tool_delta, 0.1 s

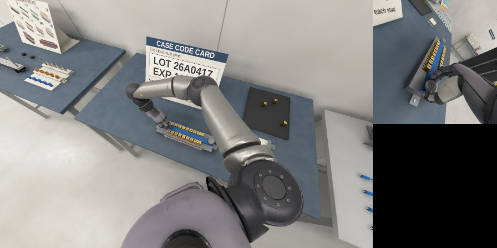R -122 587 335, -1 100 0, 82 1 -58, 33, tips 13 17 104, 20 63 105, 5 62 105, -8 35 53. Base. Head -24 61. Camera 644, 0 87 49, 100 0 0

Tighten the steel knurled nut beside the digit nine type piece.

R500500500499500433499i500499500m500500499r500500501
